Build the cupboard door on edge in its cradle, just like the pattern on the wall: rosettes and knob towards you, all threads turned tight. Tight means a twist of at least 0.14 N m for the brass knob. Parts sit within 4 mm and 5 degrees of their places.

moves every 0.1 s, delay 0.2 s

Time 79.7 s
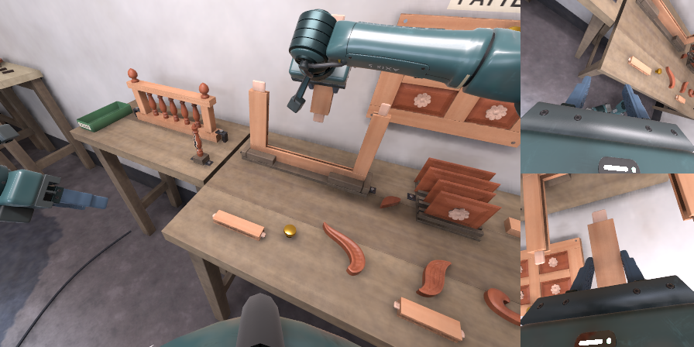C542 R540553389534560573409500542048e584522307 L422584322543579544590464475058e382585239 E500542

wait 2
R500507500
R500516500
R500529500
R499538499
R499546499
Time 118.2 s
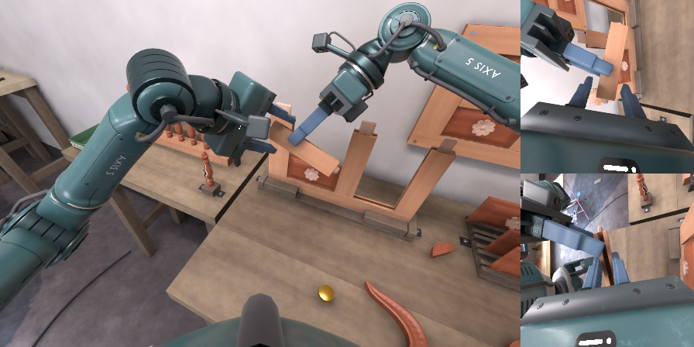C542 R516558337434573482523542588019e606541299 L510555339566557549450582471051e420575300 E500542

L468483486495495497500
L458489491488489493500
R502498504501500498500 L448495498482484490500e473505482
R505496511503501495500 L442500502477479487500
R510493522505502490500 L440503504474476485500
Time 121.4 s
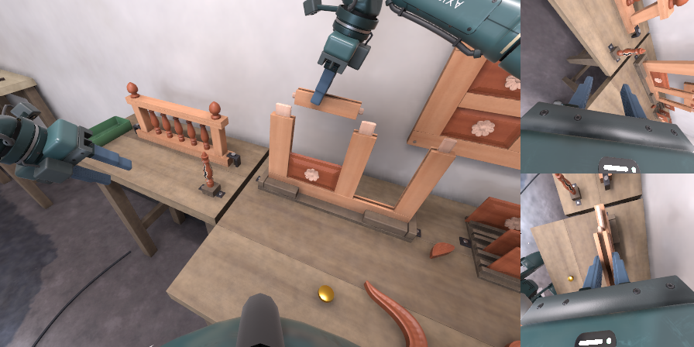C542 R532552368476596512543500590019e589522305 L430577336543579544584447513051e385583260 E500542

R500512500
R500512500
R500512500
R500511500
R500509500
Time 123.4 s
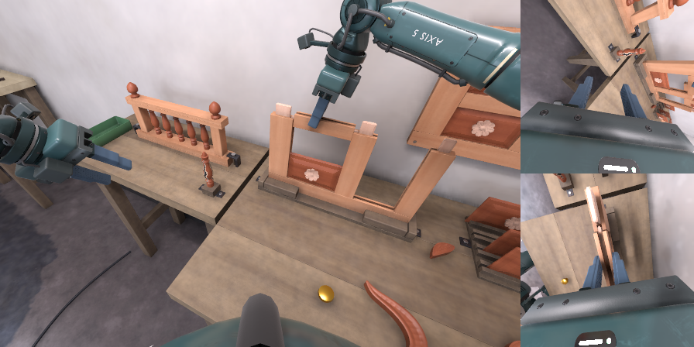C542 R532565368480597510543499590019e590528306 L430577336543579544584447513051e385583260 E500542

hold
R500507500
R500514500
R500521500499500500500
R500523499
R500525499
R500526500
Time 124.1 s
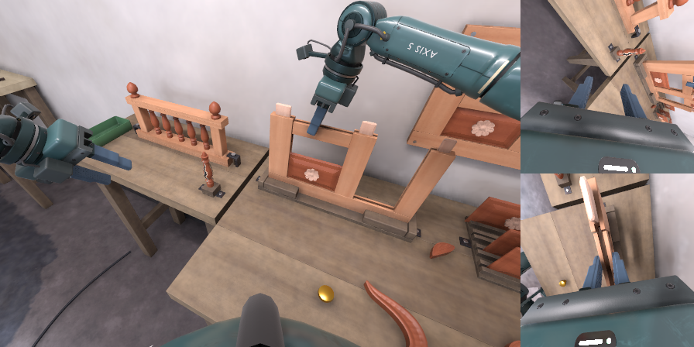C542 R532573368480598509543500590019e591532306 L430577336543579544584447513051e385583260 E500542

R500526500499500500500
R499525500
R499521500
R499517500
R500510500
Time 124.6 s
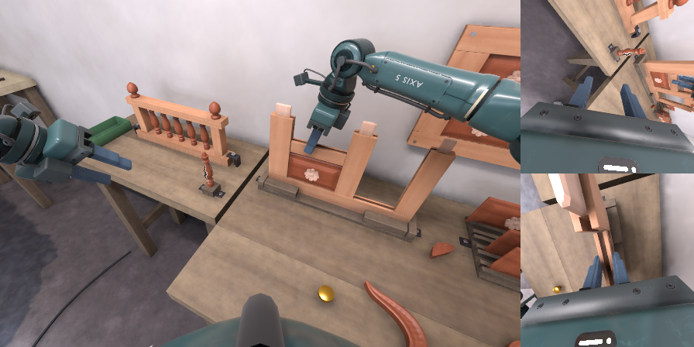C542 R532586368480598508543501590019e592538307 L430577336543579544584447513051e385583260 E500542

hold
hold
R500500500500500501521
hold
hold
R500500500
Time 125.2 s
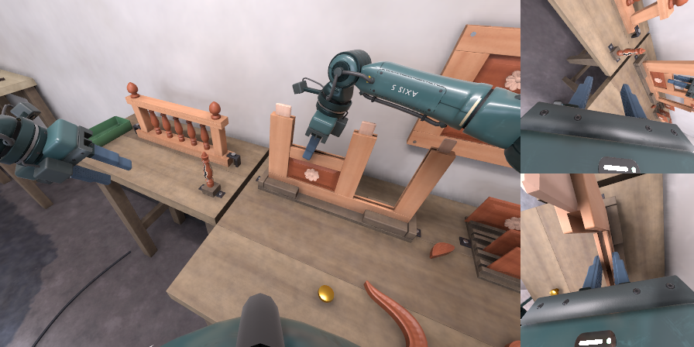C542 R532588368479597509543501590024e592539306 L430577336543579544584447513051e385583260 E500542

hold
hold
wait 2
R500491500
R500482500
R500472500
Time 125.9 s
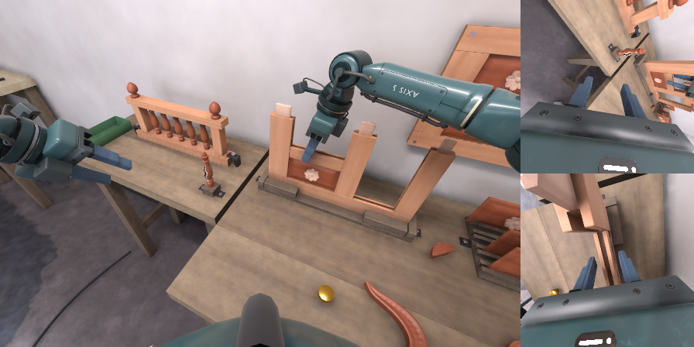C542 R532587368479597508543501590040e592539306 L430577336543579544584447513051e385583260 E500542

R498468497
R493471486
R486479472
R480489459
R476496451e510493494
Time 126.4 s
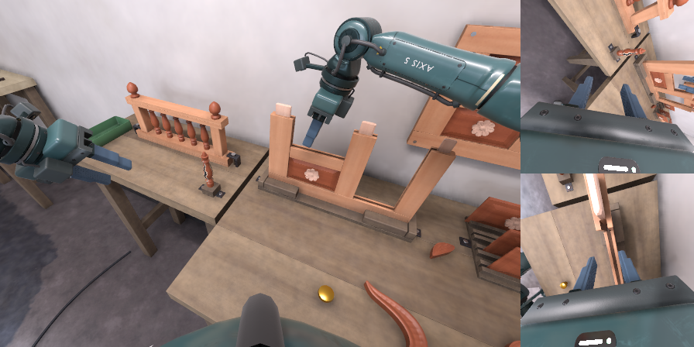C542 R529574362479597509543501590040e594532305 L430577336543579544584447513051e385583260 E500542

R476500450
R479500455499500500500
R484500466
R488500477
R494500488
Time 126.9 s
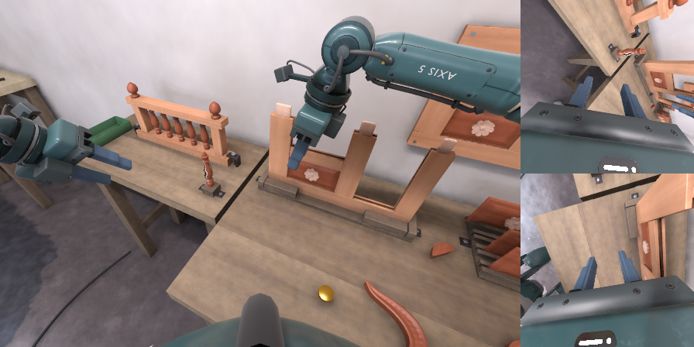C542 R519573339480597509543501590040e597530303 L430577336543579544584447513051e385583260 E500542

hold
hold
hold
hold
B499499500
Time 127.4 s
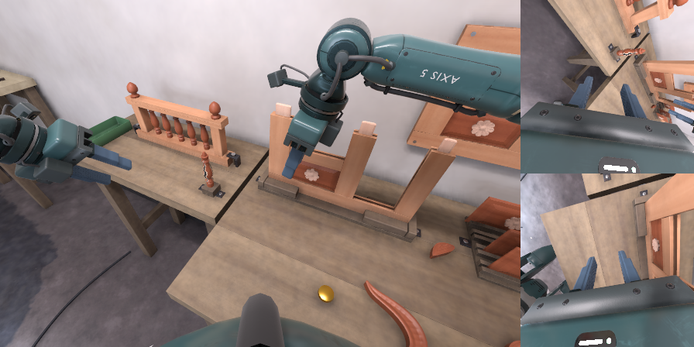C542 R517573336479597508543501590040e597530303 L430577336543579544584447513051e385583260 E500542

B498497500
B496491500
B493485501
B490478501
B487473501
B485469501
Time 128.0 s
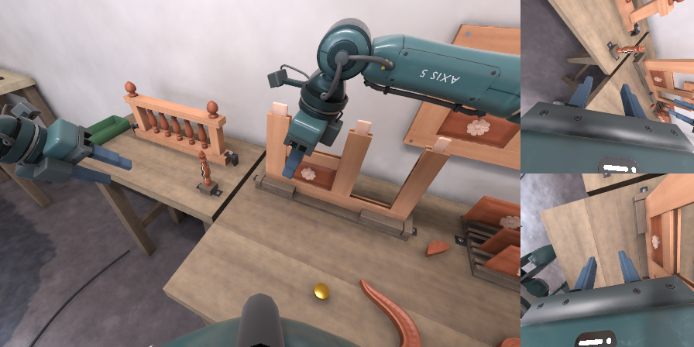C542 R517573336479598508543501590040e598530302 L430577336543579544584447513051e387583259 E500542

B484466501
B484464501
B483463501
B483464502
B484466502
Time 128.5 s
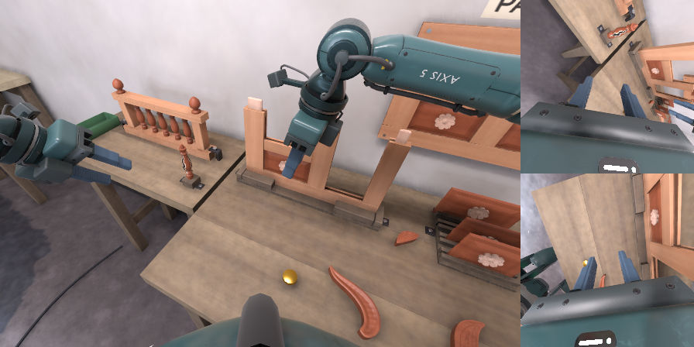C542 R517573336479597508543501590040e599530302 L430577336543579544584447513051e387583259 E500542

B486470501
B488474501
B491479501
B493485501
B496492500
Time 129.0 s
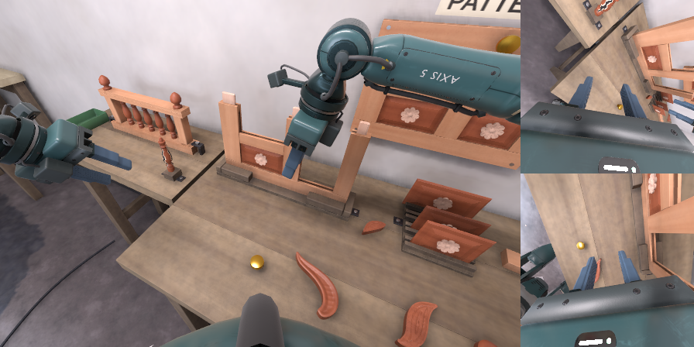C542 R517573336479597508543501590040e598530303 L430576336543579544584447513051e386583259 E500542

L499501500500500499500
hold
hold
hold
hold
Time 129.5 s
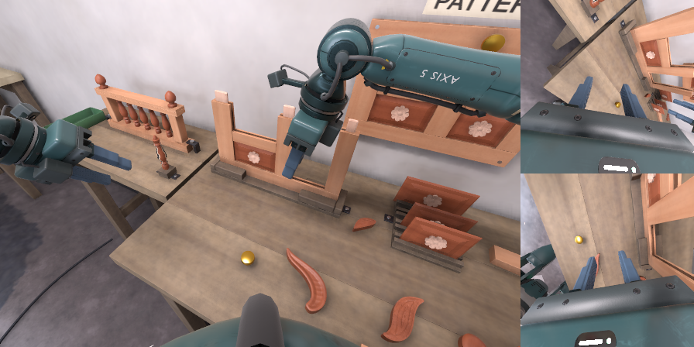C542 R517573336479597508543501590040e597530303 L430577336543579544583446513051e385583259 E500542

R508502500499499504487
R519504500498498508500
R535508501497498511500
R546510501497499512500
R555512500498501510500
